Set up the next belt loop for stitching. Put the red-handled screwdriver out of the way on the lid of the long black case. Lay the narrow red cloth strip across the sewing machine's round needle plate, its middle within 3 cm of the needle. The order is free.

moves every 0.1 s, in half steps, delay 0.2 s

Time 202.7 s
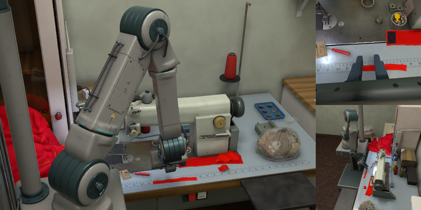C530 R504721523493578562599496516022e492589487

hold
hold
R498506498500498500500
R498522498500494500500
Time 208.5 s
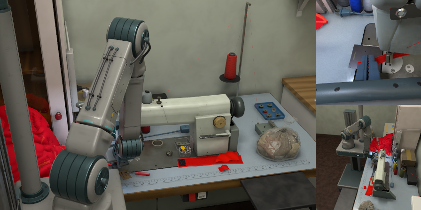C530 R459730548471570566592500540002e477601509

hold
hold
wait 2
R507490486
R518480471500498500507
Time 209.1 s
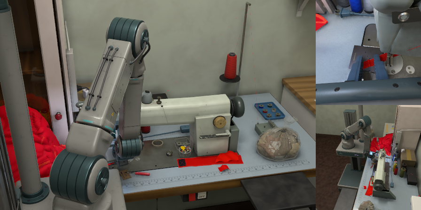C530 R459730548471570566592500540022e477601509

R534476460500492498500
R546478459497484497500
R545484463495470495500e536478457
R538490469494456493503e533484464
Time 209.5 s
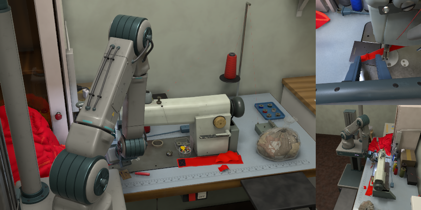C530 R464726542470570564590499544029e483596502

R537496473492448492500e527490474
R538498475492448492500e519496484
R540500475492448492500e509500494
R538500475492450492500
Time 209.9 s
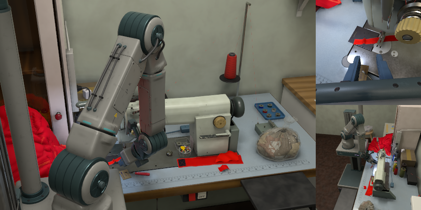C530 R474724535453576546568498573032e489594496

R532500479492456493500
R527500482495464495500
R521500485495472495500
R516500490497482497500
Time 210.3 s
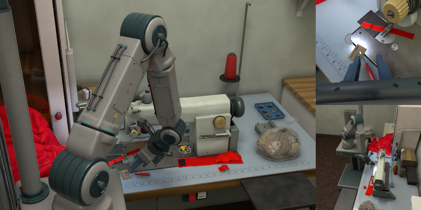C530 R481724530446580525541499591032e489595497

R507500494498490498500
R502500498
hold
hold
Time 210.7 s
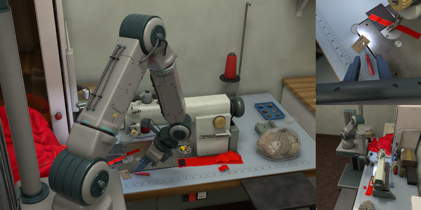C530 R483724529445581519532500595032e488595498

R498516502502504500500
R498532502502508500500
R498536502
R500530500
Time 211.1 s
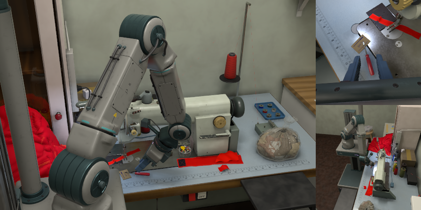C530 R483728529446581521535500594032e490598500

R500516500
hold
hold
R500502500500502500484
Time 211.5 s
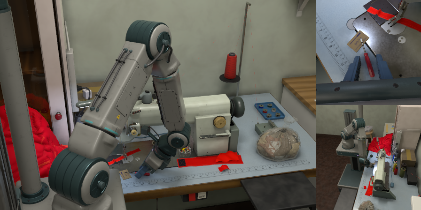C530 R483731529446581521536500593031e492600501

hold
hold
hold
R500500500500500500484
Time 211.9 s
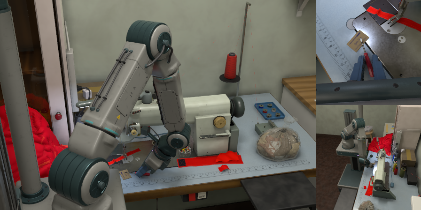C530 R483732529446581522536500593016e492601501

hold
hold
hold
R500496500
R503480497
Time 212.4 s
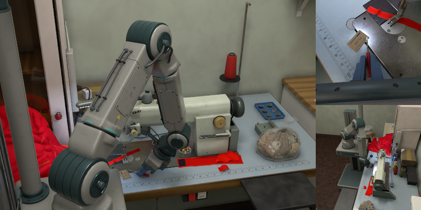C530 R483732529446581522536500593008e492601501

R504462491
R510450481
R515448476
R516456478
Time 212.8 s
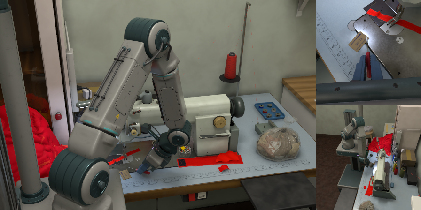C530 R484725527446581522537499593008e489595497

R511470483
R506486490
hold
hold
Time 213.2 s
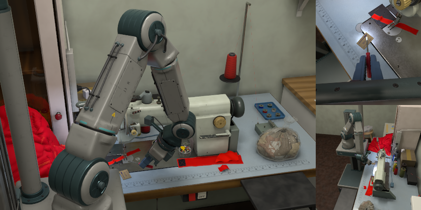C530 R486718524446581522536499593008e488590492

hold
R500496500
R500484500e497484503
R500466500e497466503
R500452500e496454499
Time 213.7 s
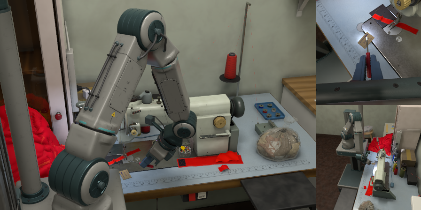C530 R486717524446581522536500593008e487589492

R502448500e495450495
R502452500e497454497
R500456500e500456498
R500460500e500458500
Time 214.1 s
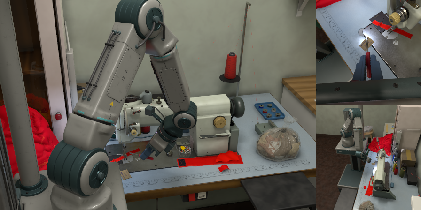C530 R487706524446581522536499593008e486579492

R500462500e500460502
R500472500e506468507
Re506482507
hold
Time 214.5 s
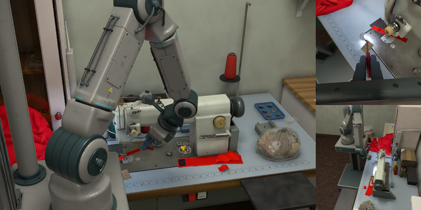C530 R486698524446581522536500593008e487571492

hold
hold
hold
R504478501503510495500
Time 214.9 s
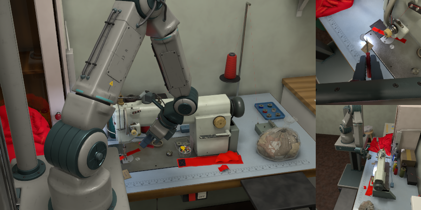C530 R486698524446581522536499593008e487570493

R509452504506522490500
R513424505511534483500
R517408511516542480500
R520398516520544481500
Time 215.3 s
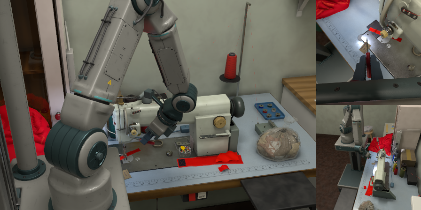C530 R488689525456583533550492587008e481561483

R521396522520542481500
R523400538523540483500
R522408554523536485500
R524422573520532489500
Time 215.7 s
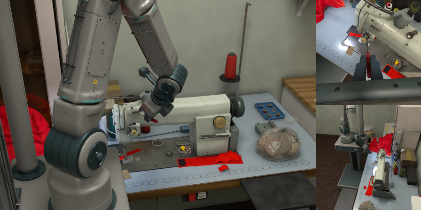C530 R492669529478582553569474567008e466549460

R523438587517530492500
R518462599511528495500
R513480604508528500500
R511496606507528503500
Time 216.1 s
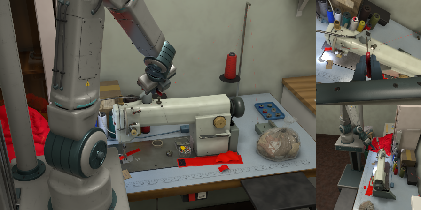C530 R497654545499574567581461545008e462548457

R511506606505528505500
R507514605504530507500
R507520605502530510500e504532585
R504526603503532512500e507538587
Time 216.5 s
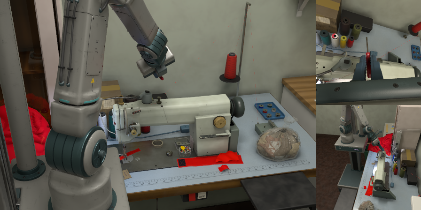C530 R500654570513572568590463522008e465552472

R504526603503532512500
R506526601501532512500e540550571
R506526601501532514500e548556571
R508528603501534516500e543564573
